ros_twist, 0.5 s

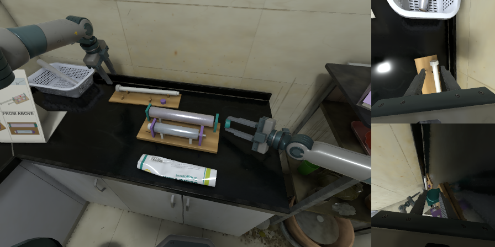R 618 -134 828, 55 80 -26, -50 6 -87, 39. L 822 452 889, 26 -2 -97, 96 -5 26, 52. Base. Head 6 49. Camera 134 8 1365, 66 7 -75, 10 -100 0

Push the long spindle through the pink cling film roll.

right_twist: {linear: {x: 0.000, y: 0.000, z: 0.000}, angular: {x: 0.00, y: 0.00, z: 0.00}}
right_gripper: {position: 0.000}
left_twist: {linear: {x: 0.004, y: 0.003, z: -0.002}, angular: {x: 0.00, y: 0.00, z: 0.00}}
left_gripper: {position: 0.052}
cmd_vel: {linear: {x: 0.000, y: 0.000}, angular: {z: 0.000}}
head: {pan: 0.00, tilt: 0.00}
